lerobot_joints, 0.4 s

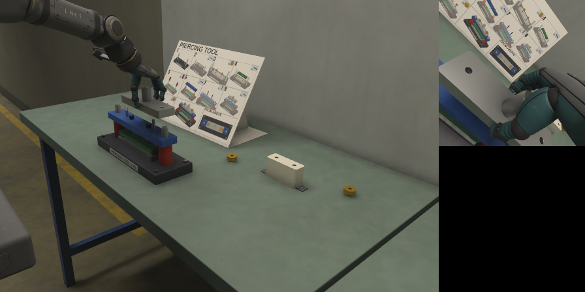R joints 10 14 26 98 -24 35 28, 550 101 184, -1 -1 -100, 100 2 -1, 46, tips 12 8 105, 20 66 106, 5 66 106. Torso joints 544. Base. Camera 44 -792 500, 59 70 -40, 77 -64 2
{"j1.pos": 10.1, "j2.pos": 14.4, "j3.pos": 26.2, "j4.pos": 97.8, "j5.pos": -24.4, "j6.pos": 35.2, "j7.pos": 27.7, "grip.pos": 57, "thumb_x.pos": 12.3, "thumb_y.pos": 7.6, "thumb_z.pos": 104.6, "index_x.pos": 19.8, "index_y.pos": 66.5, "index_z.pos": 105.5, "middle_x.pos": 4.9, "middle_y.pos": 66.4, "middle_z.pos": 105.5, "t1.pos": 544.1, "forward.pos": 0.0, "left.pos": 0.0, "turn_left.pos": 0.0}

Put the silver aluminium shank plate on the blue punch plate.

{"j1.pos": 0.5, "j2.pos": 19.1, "j3.pos": 24.1, "j4.pos": 95.0, "j5.pos": -33.3, "j6.pos": 36.1, "j7.pos": 40.4, "grip.pos": 39, "thumb_x.pos": 13.3, "thumb_y.pos": 33.5, "thumb_z.pos": 99.9, "index_x.pos": 18.8, "index_y.pos": 53.5, "index_z.pos": 103.4, "middle_x.pos": 4.6, "middle_y.pos": 53.6, "middle_z.pos": 101.7, "t1.pos": 544.3, "forward.pos": -0.2, "left.pos": 0.1, "turn_left.pos": 0.0}
